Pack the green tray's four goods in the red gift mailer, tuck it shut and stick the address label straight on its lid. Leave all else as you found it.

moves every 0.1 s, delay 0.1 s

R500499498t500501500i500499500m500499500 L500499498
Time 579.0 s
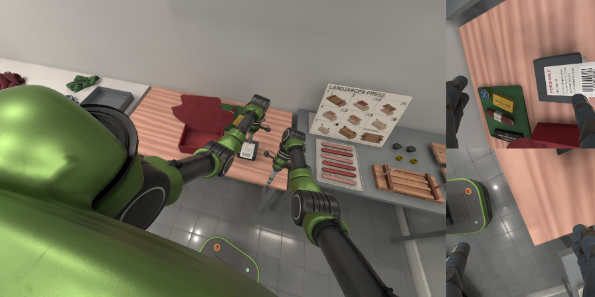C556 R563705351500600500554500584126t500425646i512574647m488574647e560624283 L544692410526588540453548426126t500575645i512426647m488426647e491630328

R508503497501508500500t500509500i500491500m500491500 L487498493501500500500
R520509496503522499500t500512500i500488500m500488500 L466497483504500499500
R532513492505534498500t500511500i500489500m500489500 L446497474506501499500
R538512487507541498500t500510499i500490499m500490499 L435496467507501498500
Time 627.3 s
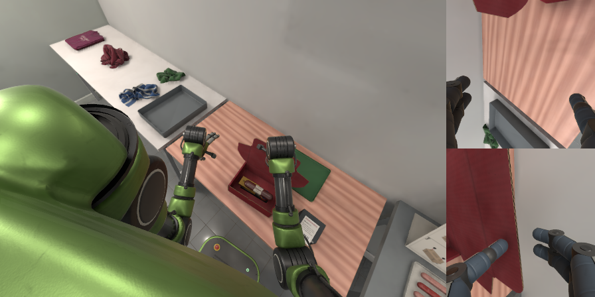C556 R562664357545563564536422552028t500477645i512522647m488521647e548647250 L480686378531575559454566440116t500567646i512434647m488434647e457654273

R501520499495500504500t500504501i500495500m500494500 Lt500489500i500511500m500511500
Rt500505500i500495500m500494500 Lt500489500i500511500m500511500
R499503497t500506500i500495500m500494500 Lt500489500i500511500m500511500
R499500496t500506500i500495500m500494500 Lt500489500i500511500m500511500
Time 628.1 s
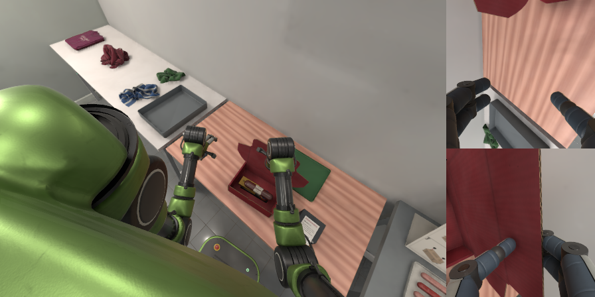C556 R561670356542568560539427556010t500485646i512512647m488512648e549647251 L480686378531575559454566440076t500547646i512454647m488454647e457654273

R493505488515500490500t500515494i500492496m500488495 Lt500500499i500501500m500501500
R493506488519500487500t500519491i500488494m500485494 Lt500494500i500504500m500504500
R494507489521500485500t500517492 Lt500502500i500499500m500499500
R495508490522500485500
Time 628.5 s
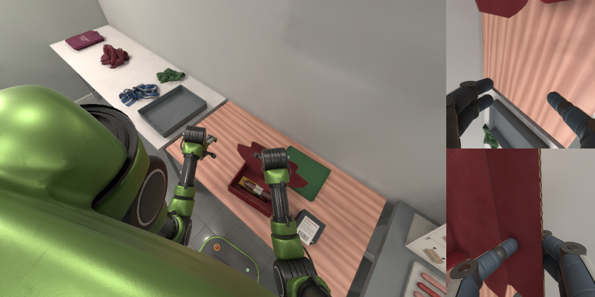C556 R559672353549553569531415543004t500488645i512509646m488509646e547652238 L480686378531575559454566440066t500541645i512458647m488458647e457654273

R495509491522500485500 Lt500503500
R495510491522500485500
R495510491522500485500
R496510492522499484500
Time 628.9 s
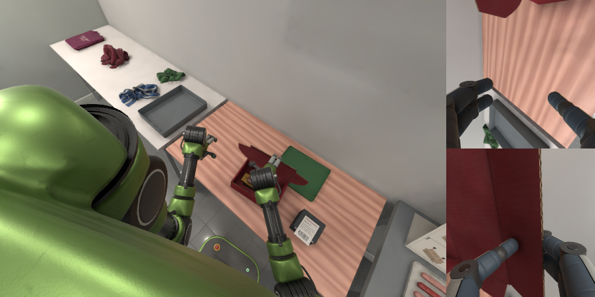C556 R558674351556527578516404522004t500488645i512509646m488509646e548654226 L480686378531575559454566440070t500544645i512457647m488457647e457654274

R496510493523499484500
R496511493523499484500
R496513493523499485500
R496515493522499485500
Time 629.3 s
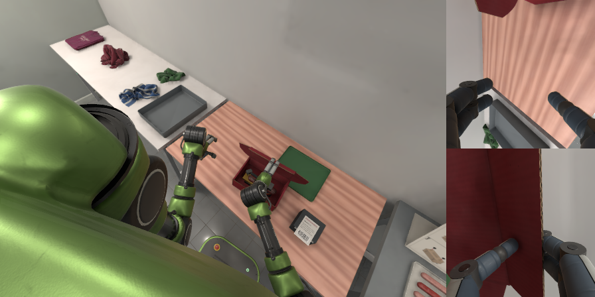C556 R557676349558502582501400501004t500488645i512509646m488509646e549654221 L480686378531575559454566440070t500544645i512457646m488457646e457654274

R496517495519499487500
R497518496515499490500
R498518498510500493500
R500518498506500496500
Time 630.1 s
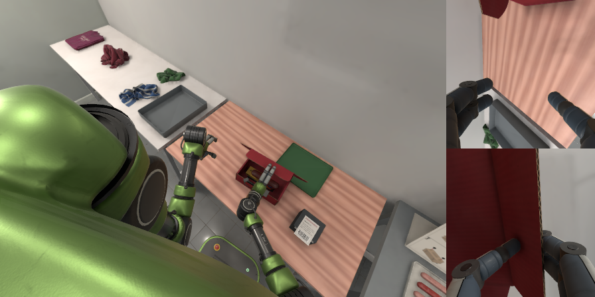C556 R555686348554468578482405473001t500491644i512509646m488509646e547654225 L480686379531575559454566440070t500544645i512457646m488457646e457654274

R503501499497501502500t500498500i500502500m500502500
R501491496492501505500t500496500i500502500m500503500
R499482495489501508500t500495500i500503499m500503499
R498479495488500508500t500485501i500513500m500513500
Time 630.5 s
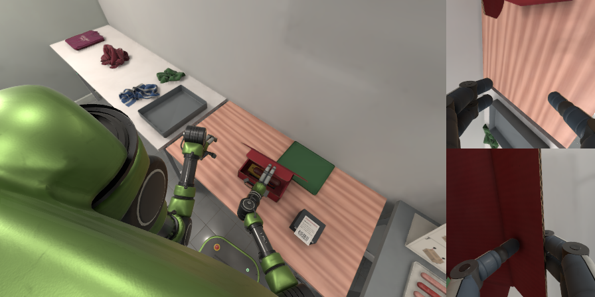C556 R556687348554471579483404476006t500489644i512513646m488512646e547654224 L480686378531575559454566440070t500544645i512457646m488457646e457654273

R499478497489500508500i500516500m500514500
R500480499489500508500t500490501i500511500m500510500
R500485500492500506500i500504500m500504500
Ri500499500
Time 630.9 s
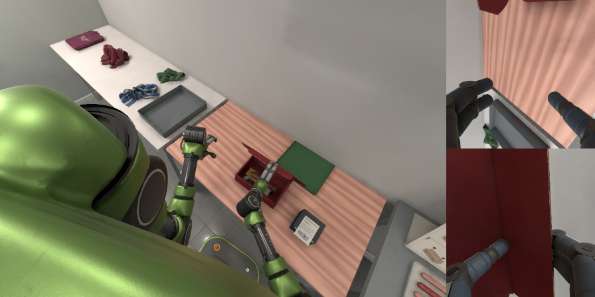C556 R555681348557488581493401490034t500475645i512527646m488526646e549654220 L480686379531575559454566440070t500544645i512457646m488457646e457654274

hold
hold
hold
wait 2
R490492481498500502500i500500501 L504501501498500497500t500492500i500508500m500508500
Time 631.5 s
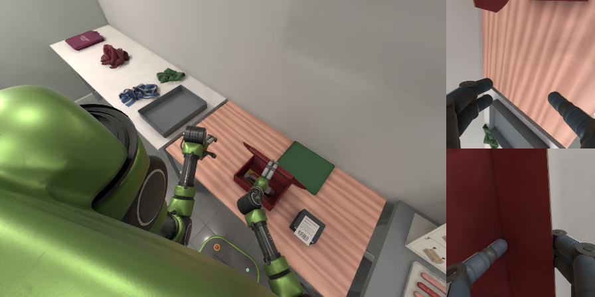C556 R555680348557491582495400493035t500474645i512526646m488526646e549654220 L480686378531575559454566440070t500544645i512457646m488457646e457654274

R483487464496499505500 L507503503496500495500t500488500i500512500m500512500
R490492454494496510500t500499500 L512505506494501491500t500488500i500512500m500512500
R506503455494494516500i500499500 L515506506492501488500t500489500i500512500m500512500
R522515461493493519500 L518508507491501486500t500496499i500503499m500503499
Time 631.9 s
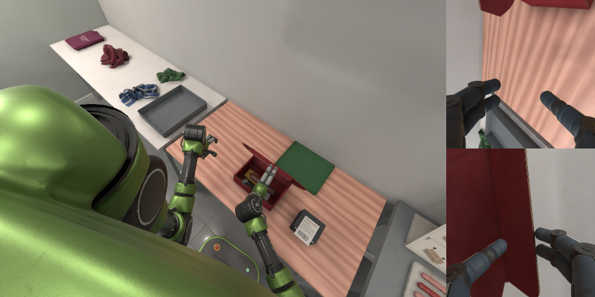C556 R552678336555501584505400499036t500474645i512526647m488527647e553654209 L483688380537575555459566437044t500531646i512469647m488469647e458654278

R531522467493494522500 L519509509490501485500t500497500i500502500m500502500
R535524472493494522500m500499500 L520511510490501485500t500496500i500503500m500503500
R538524476493495523500 L520512511490501484500t500490498i500508499m500508499
R542521480494495523500 L519512510489501484500t500498500i500501500m500501500
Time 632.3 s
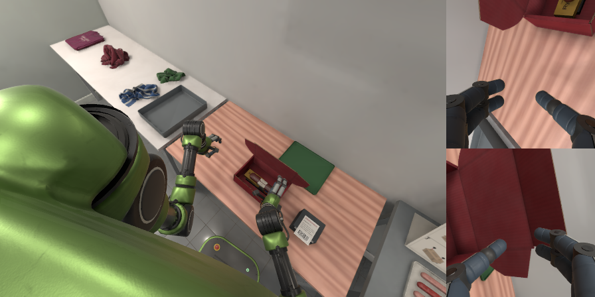C556 R563686327546521586529405508035t500473645i512525647m488526646e553652195 L489691383550574546469564430034t500525645i512474646m488474646e458654286

R545517483495495524500 L519512509489501483500t500494498i500505499m500505499
R548510488496494524500 L519511509489501483500t500504501i500499501m500499501
R549506492497494524500 L519510509489501483500
R550500496499493524500 L519509509489501484500
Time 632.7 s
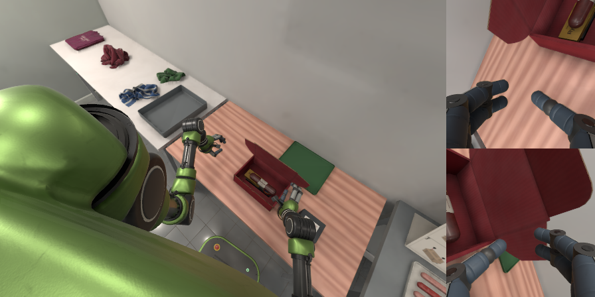C556 R578691323533537587552416516035t500473645i512525647m488526646e544652194 L496695387564568536480560422032t500525645i512476646m488476646e459652294

R550498499500493524500 L519508509489502484500i500499500m500499500
R549496502500492523500 L519507508489502485500
R547498504500492523500 L518506508489501485500
R542503506500491523500 L518506507489501485500
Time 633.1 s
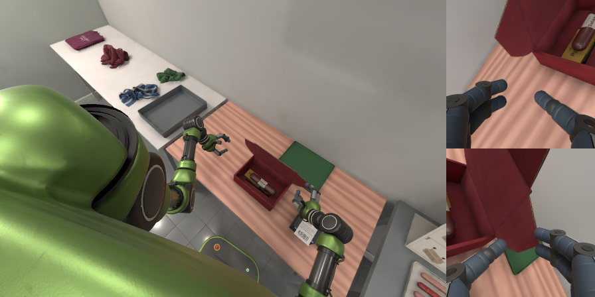C556 R593691323515544589571433522035t500473645i512525647m488525646e545654208 L503697389576560527488552416034t500526645i512475647m488475647e459650303

R537510507499491523500 L518507507490500486500
R529522510499491523500 L518508506490500486500
R521530511498491521500 L518508506491500486500
R512526509498494516500 L513505504493500490500
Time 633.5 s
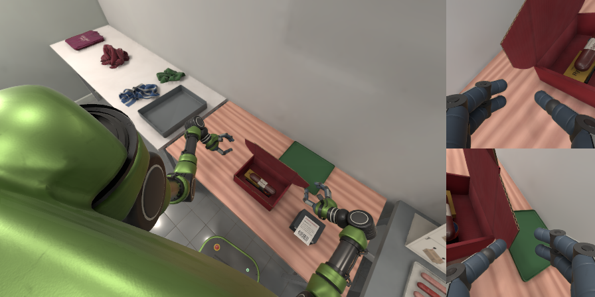C556 R603697326494546589583453530035t500473645i512525647m488525646e558654223 L509700392584550520496543410034t500526645i512475647m488475647e459647311

hold
R501505501 L502500499499500498500
hold
hold
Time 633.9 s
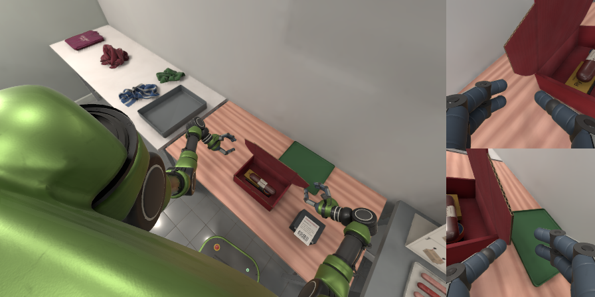C556 R604701327487546588585460533035t500473645i512525647m488525646e563653226 L511701392587546519498541409035t500526645i512475647m488475647e459646314

hold
R494500503502501498500t500504500i500494499m500495500 L513500500503504500500t500495500i500505500m500505500
R489501506504502496500 L527501501506509499500
R483501508505503494500t500504500i500494500 L538501501508512499500i500505500m500505500
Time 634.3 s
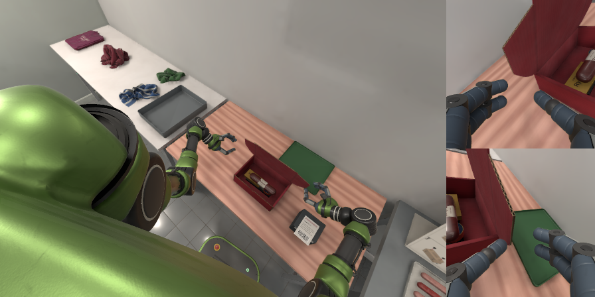C556 R603701328489545589585458532029t500476645i512522646m488522646e562653226 L514701392588545517495543410028t500523645i512478647m488478647e460645316

R481501509506504494500t500504500i500495500m500495500 L542501500509513498500t500495500i500505500m500505500
R480501509506504494500t500504500i500496500 L542500499509513499500i500505500m500505500
R481501509506504494500t500504500i500495500m500495500 L541500499509513498500t500495500i500505500m500505500
R486501506t500504500i500495500m500495500 L532500500507510499500t500495500i500505500m500505500
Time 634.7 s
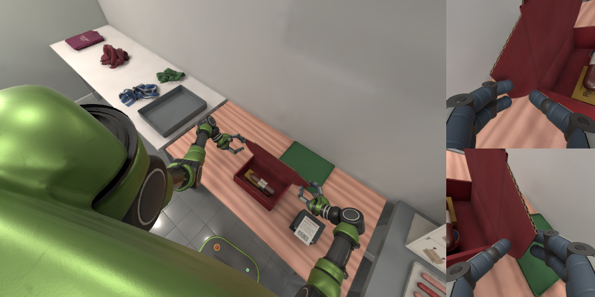C556 R597702332496540592583450525019t500480645i512516646m488518646e557654222 L527701392590542508483552416017t500518645i512483647m488483647e466641322

R491500504503502497500t500504500i500495500m500495500 L521500499504507499500t500495500i500505500m500505500
Rt500504500i500495500m500495500 L510500499502503500500t500495500i500505500m500505500
Rt500504500i500495500m500495500 Lt500495500i500505500m500505500
Rt500504500i500495500m500495500 Lt500495500i500505500m500505500
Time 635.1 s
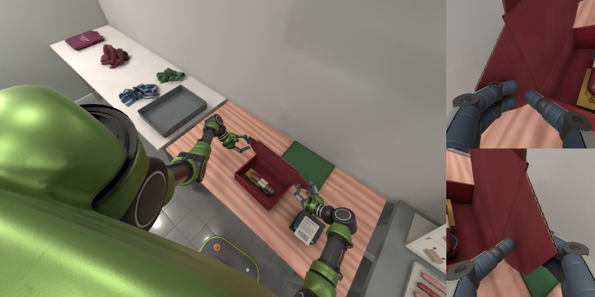C556 R595702333498538593582448523011t500485645i512512647m488513647e555654221 L533702392591541504479555419007t500513645i512489647m488488647e468639325

R500499499500500501500t500504500i500500499m500495500 L500499499499499501500t500495500i500505500m500505500
R502498502497503504500t500504500m500495500 L502498501495496503500t500495500i500505500m500505500
R504497505493507508500t500504500i500501500m500495500 L505497503491493506500t500498499i500501499m500502499
R506496508490511511500t500503499i500497500m500498499 L507496505487489508500t500493497i500505498m500506498
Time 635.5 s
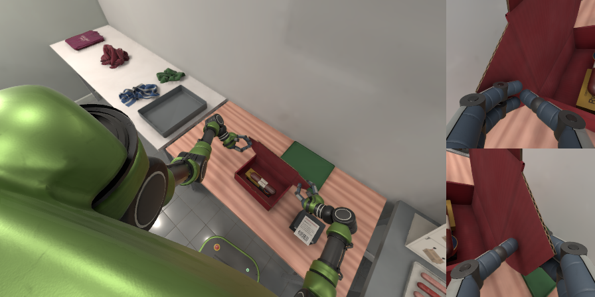C556 R595702334500540592584451522004t500489646i512511646m488508647e556654222 L533701393590544505480551416000t500507645i512494646m488494647e469639325

R506496508489514513500t500508496i500492498m500493496 L508496505485486508500t500488494i500510496m500510496
R502497505491518511500t500514492i500487495m500488493 L505496501487481506500t500485492i500513494m500513494
R497497501494522508500t500515492m500486493 L502497496491478502500t500492496i500507497m500507497
R492497497498524504500i500490496m500485493 L498499490495476500500t500499500i500501500m500501500
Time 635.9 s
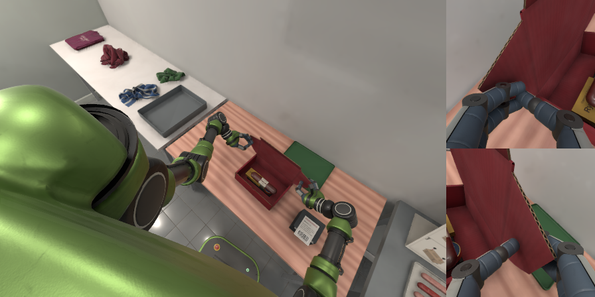C556 R596701336510551586593464510000t500491644i512507645m488508647e555654221 L535701394584552515493537407000t500503643i512497645m488497645e468641321

R488497495500525501500 L497498487498475498500t500501501i500499500m500499500
R487498495500526500500t500513494 L497498486499474498500
R487498496500526500500 L498498486499474498500i500501500m500501500
R487498497500526503500 L499499486497474499500
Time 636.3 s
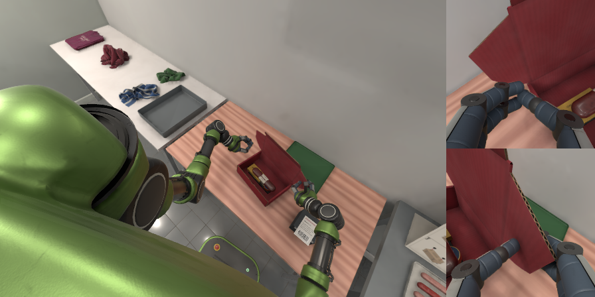C556 R594701335530552580593465488000t500491644i512506645m488508647e550654216 L535701392579552534517535408000t500505644i512496646m488496646e466647310

R486498499500525505500 L500499485495475500500
R484498500501524508500 L501499484492476500500
R483498501502523511500m500484492 L502499483489477499500
R483498501503521515500 L503498483486480496500t500498499i500502499
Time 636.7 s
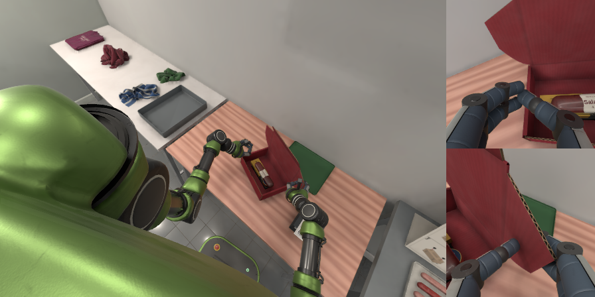C556 R589701335549555568587472460000t500491644i512506645m488509647e548654209 L534701387565555552545528415000t500505645i512496646m488496646e463653292

R484498503505518518500 L504498483483483494500
R485498505508515520500 L506499484482486491500
R486498507510513520500 L508499485481487489500t500499500
R487499507513511520500i500494497m500482491 L509500487481489486500
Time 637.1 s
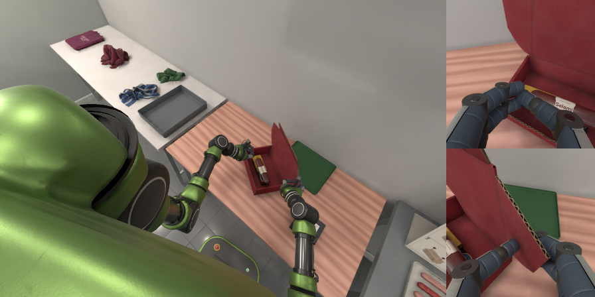C556 R585701336550560562582489444000t500491644i512504645m488509647e548654209 L536701383560560553559510420000t500504644i512496646m488496646e462653288

R488499508515510519500 L509500488482490484500
R489500508517509518500 L509501489484491483500m500502499
R490500507518508516500 L508501489486492482500t500498499
R489503501518505509500t500515493i500497499 L502503489493495483500
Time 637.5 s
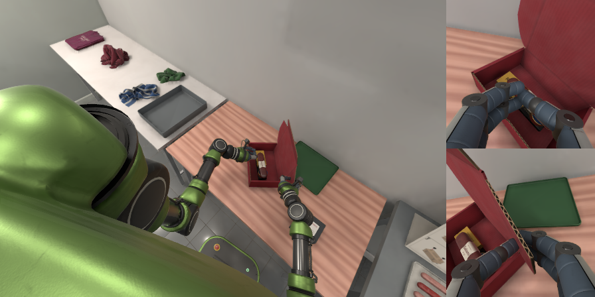C556 R580701339543560568574519436000t500490645i512503644m488509646e548654208 L539701379566559547568481429000t500505645i512496646m488496646e461654285

R489506494517503501500 L496507488500498484500
R488510488516501495500 L490510487506500485500
R488513485515500492500 L488511486509501486500
R488516485514500491500t500516492m500485494 L488513487510501487500
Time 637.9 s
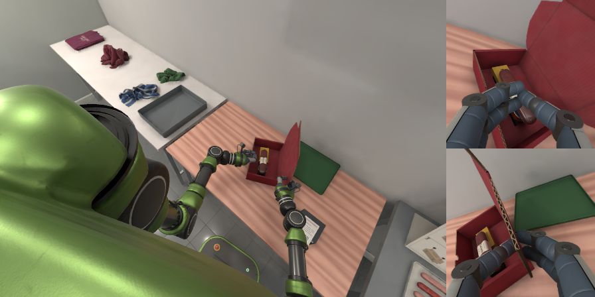C556 R577702338545546577574529439000t500489645i512504645m488506645e548654205 L538703375574546549565471430000t500504645i512496646m488496646e460654283

R489518486514500490500 L489514487511501487500
R488521486515500488500i500494497m500489496 L488518487512501486500
R488525484517499486500t500513494m500492497 L487522486514501483500
R489527484518500486500t500506498i500496499m500497499 L487524486515501483500
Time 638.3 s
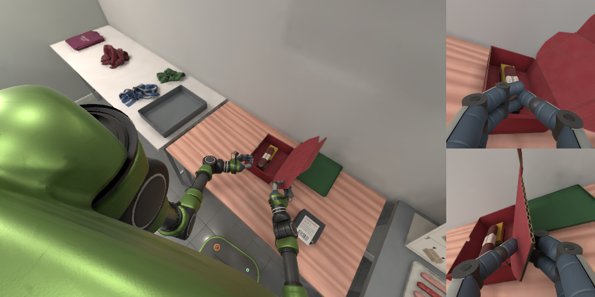C556 R572708335548527583578529445000t500490645i512508646m488503644e549654205 L534709371581527553559470425000t500504645i512496646m488496646e460654284

R491527485517500487500t500499500i500498499m500502500 L488524488514501484500
R492524487515500489500t500498500i500499499m500504501 L490522490512501486500
R495518490511499491500t500498500i500499499m500505501 L493515493509501490500
Rt500498499i500500498m500506500 L496508496
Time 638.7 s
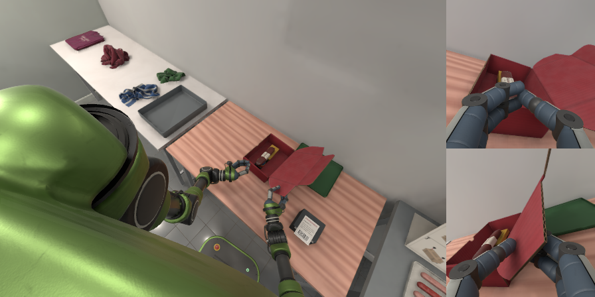C556 R570715331550506586582528450006t500486646i512511647m488505644e550654215 L531715368584505554553472420000t500504645i512496646m488496646e462651298

Rt500495499i500505498m500508501
R498501497t500495500i500506499m500508502 L499500497
R498500497500500500500t500495500i500506499m500507502
R498500498i500503500
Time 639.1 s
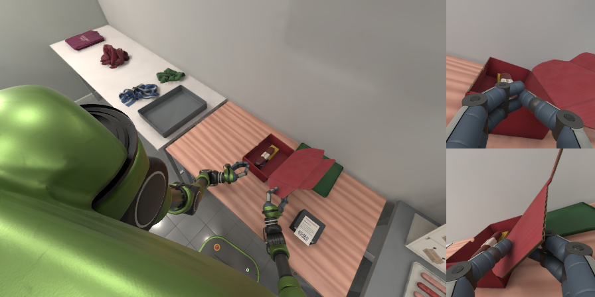C556 R570716330550503586583527451018t500480645i512517646m488514646e550654216 L530716367584503554553472420000t500504645i512496646m488496646e463651300

Ri500501501m500503501
hold
Rt500501500
Rt500502500i500499500
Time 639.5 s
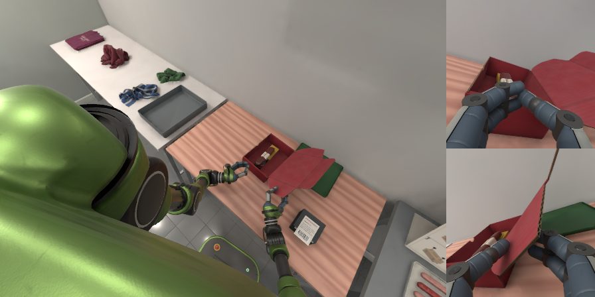C556 R570716330551503586582528451022t500478645i512518647m488516647e550654216 L530716367584503554553472420000t500504645i512496646m488496646e463651300

R498499499501497504500 L501500501502504504500t500502500i500498500m500498500
R498499500502495508500t500502500 L501501504505508510500t500512501i500489501m500489501
R498499500502494512500t500503500 L502501507508512515500t500518501i500484501m500488500
R498499500502493514500 L502502509509514517500t500517501i500483500m500483500
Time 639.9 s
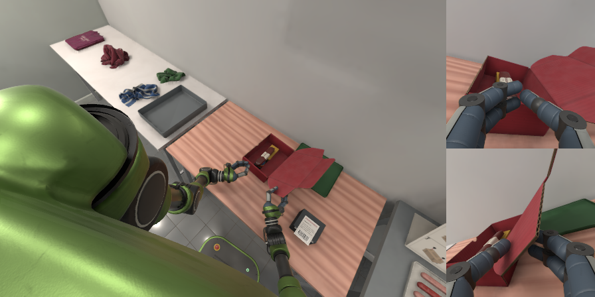C556 R570716330548505588582532453021t500479646i512517647m488516647e550654216 L531716368586506550550478416003t500511645i512491647m488491647e463651301

R497498500502492515500 L502501509509515518500t500511500i500488500
R497498500503492515500 L503501508509515518500
R497499500503492515500 L503500507509515518500m500496500
R497499500503492515500 L503500507510515518500
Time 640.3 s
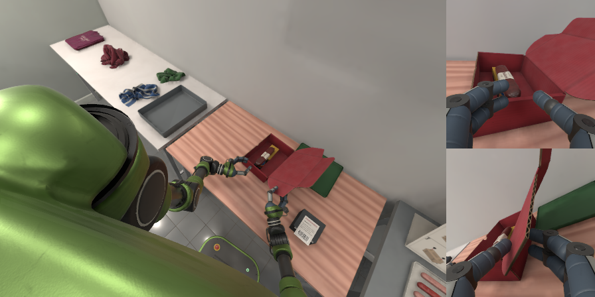C556 R569716331539510592579548461019t500480646i512517647m488516647e550654216 L532718371591521535536498407031t500525645i512476647m488477646e463650303

R498499500503493514500t500502500 L503499508510515518500
R498498500503493514500 L503499508509515518500
R498498500503493514500 L503499507509514518500
R498498500503493515500 L502499507509514518500
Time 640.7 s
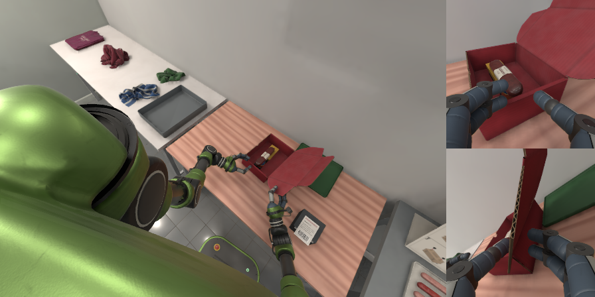C556 R568715331530513595573561469019t500481646i512517647m488516647e551654217 L533718373590536523519513403032t500525645i512476647m488476647e464649306

R498498500502493515500 L502499506510514518500
R498499500502493515500t500501499 L503499506510514518500
R498498501503493514500 L503499506509514519500
R498499501503493514500 L503499506509514519500
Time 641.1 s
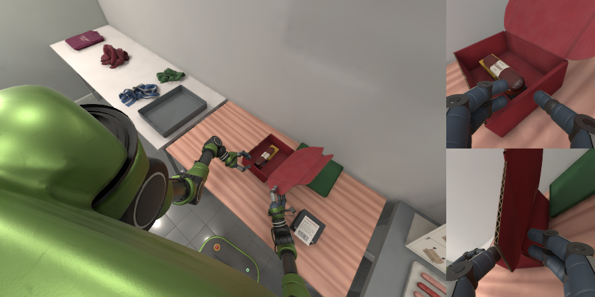C556 R567715332520514597563574476019t500480646i512517647m488516647e552654220 L534718375584552514500526403032t500525645i512476647m488476647e466647309

R499499500502494511500 L503500506509514519500
Rt500502499 L503500505510515518500
L503500505510514518500
R500499499 L503500504509514518500
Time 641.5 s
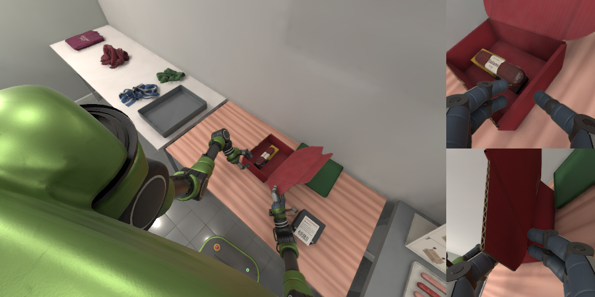C556 R567715332513514598557580481019t500480645i512517647m488516647e552654222 L534719377574567507478534408032t500525645i512476647m488476647e470646312

L503500504509514519500
L504501504509514519500
L504501504510514519500
L504501504510514518500
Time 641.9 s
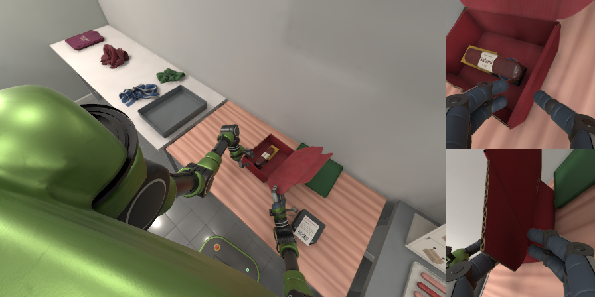C556 R567715332513514598557580481019t500481645i512517647m488516647e552654222 L535720379559581504457536417032t500525645i512476647m488476647e476643315

L503500503510514518500
L503500503510513518500
L502500501507510514500
L502499501
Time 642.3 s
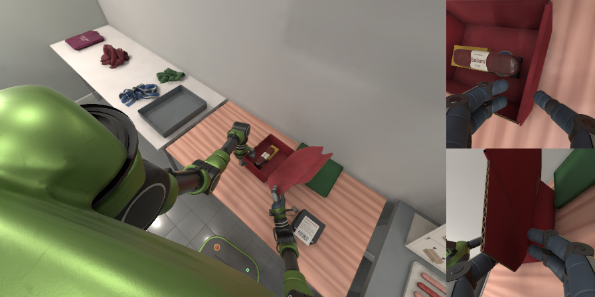C556 R567715332513514598557580481019t500481645i512517647m488516647e552654222 L535721380543590506439534429032t500525645i512476647m488476647e481641317

Rt500501500
hold
hold
R499498499499500498500t500501500i500495500m500495500 L499509498501500500500t500495500i500505500m500505500
R498496500499499496500t500499500 L498519497
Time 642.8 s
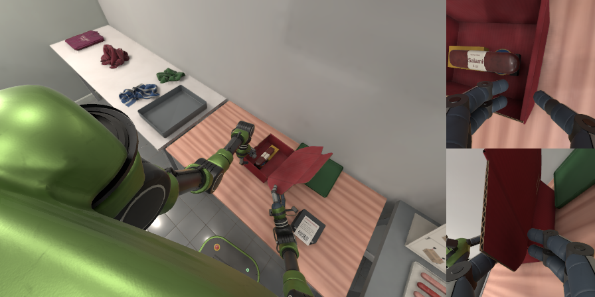C556 R567715332513514598557580481020t500480645i512517647m488516647e552654221 L536721380541591506437533430032t500525645i512476647m488476647e482640317

R498494500498499495500t500499500i500495500m500495500 L498525496t500495500i500505500m500505500
R498494500498499495500t500501500i500494500m500494500 L498524497t500495500i500505500m500505500
Rt500501500i500495500m500495500 L499517498t500495500i500505500m500505500
Ri500494500m500494500 Lt500495500i500505500m500505500
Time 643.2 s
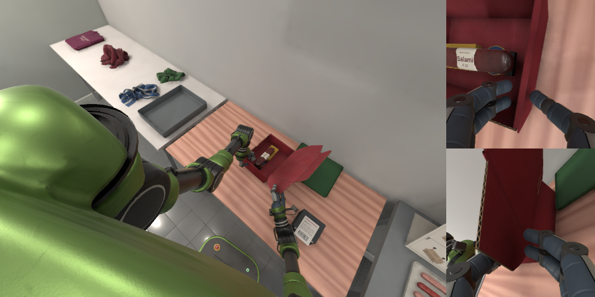C556 R566713332513516598561576480014t500479646i512511647m488510647e551654218 L535728380541591507436533430019t500518645i512482647m488482647e483639319

Ri500494500m500495500 Lt500495500i500505500m500505500
Rt500506498i500497498m500497498 Lt500501500i500505500m500505500
R500499498t500512496i500495497m500494497 L499499498500499501500t500501500i500506500m500505500
R501499497499499500500t500517493i500492495m500491495 L500499496500498501500t500502500i500506500m500505500
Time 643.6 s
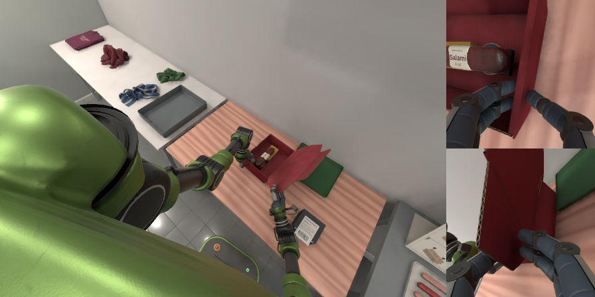C556 R566713332513516598562576479007t500481645i512505646m488504646e551654218 L535730379541591507437533430010t500515645i512488647m488488647e483639319

R504497495497496499500t500515493i500492495m500492495 L499499489499496501500i500506500m500505500
R508495493495494497500t500513495i500492497m500490495 L499500482499493501500i500501499m500506500
R512493491493492495500 L498500475498490502500t500496499i500503499m500502499
R515493490492491494500 L499500472498488502500t500489496i500508496m500506497
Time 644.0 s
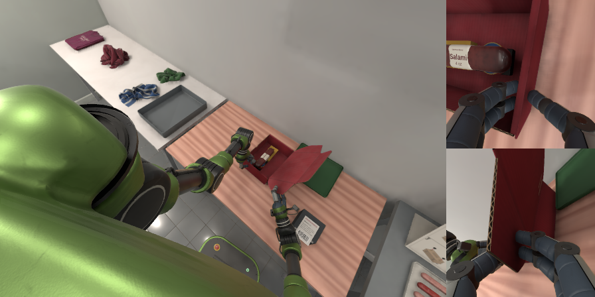C556 R567712331509519598564574479000t500487643i512502644m488503644e550654215 L535730376539592508440532427008t500517646i512491647m488492647e481642314

R517492489491490494500 L499499469497487502500t500483493i500513494m500510494
R518492490490490493500i500492496m500489495 L500499467497486502500t500483493i500514494m500512494
R519491490490489492500 L501499465496485503500t500484493i500514494m500512494
R520491491490487490500 L502499462496483503500
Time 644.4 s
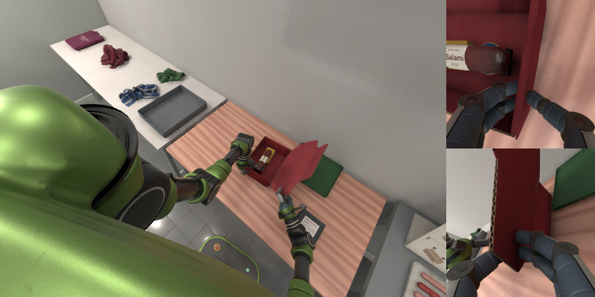C556 R572710328500529596571567479000t500487644i512501644m488503645e548654212 L535730367535593510450528418005t500514645i512492647m488492646e478647305

R520490492490487489500 L504499461496482502500
R520490493490486488500 L505499461495482502500
R518491494490487487500 L506499462495482502500
R518491496491487487500 L507499463495482502500
